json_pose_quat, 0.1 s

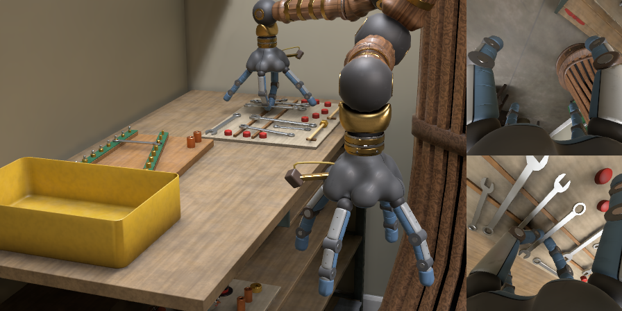R 6 -793 43, -2 1 -100, 77 64 -1, 6, tips 0 -14 178, 141 0 162, 0 12 178, -142 0 161. L 477 328 105, 0 0 -100, 44 -90 0, 195, tips 0 110 179, 110 0 179, 0 -110 179, -110 0 179. Base. Camera 1157 1236 653, -43 -85 -32, -89 46 -2
{"right": {"position": [0.006, -0.793, 0.043], "rotation": [0.012, -0.423, -0.906, -0.002], "gripper": 0.006, "thumb": [0.000, -0.014, 0.178], "index": [0.141, 0.000, 0.162], "middle": [0.000, 0.012, 0.178], "ring": [-0.142, 0.000, 0.161]}, "left": {"position": [0.477, 0.328, 0.105], "rotation": [0.000, 0.974, 0.227, -0.003], "gripper": 0.195, "thumb": [0.000, 0.110, 0.179], "index": [0.110, 0.000, 0.179], "middle": [0.000, -0.110, 0.179], "ring": [-0.110, 0.000, 0.179]}, "base": [0.000, 0.000, 0.000]}

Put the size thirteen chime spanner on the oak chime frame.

{"right": {"position": [0.018, -0.786, 0.062], "rotation": [0.012, -0.456, -0.890, -0.003], "gripper": 0.000, "thumb": [0.000, 0.004, 0.167], "index": [0.133, 0.000, 0.168], "middle": [0.000, -0.014, 0.161], "ring": [-0.134, 0.000, 0.167]}}
